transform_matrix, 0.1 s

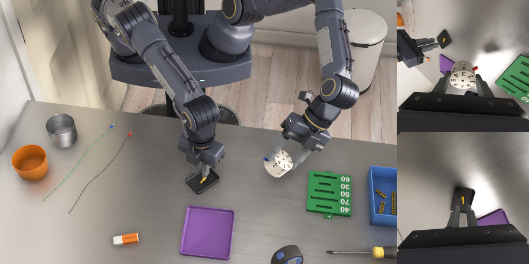R 602 68 61, 0 0 -100, 55 84 0, 15. L 622 270 130, 27 -54 -80, 0 83 -56, 60. Camera 1478 80 1284, -63 -1 -77, 0 100 -2
right matrix: -0.837 0.547 0.005 0.602 0.547 0.837 -0.003 0.068 -0.006 0.000 -1.000 0.061; gripper: 0.015
left matrix: -0.962 -0.001 0.272 0.622 -0.154 0.828 -0.540 0.270 -0.224 -0.561 -0.797 0.130; gripper: 0.060

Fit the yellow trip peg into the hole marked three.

right matrix: -0.837 0.547 0.004 0.600 0.547 0.837 -0.004 0.069 -0.006 -0.001 -1.000 0.057
left matrix: -0.962 -0.001 0.272 0.622 -0.154 0.827 -0.541 0.270 -0.224 -0.562 -0.796 0.131; gripper: 0.050
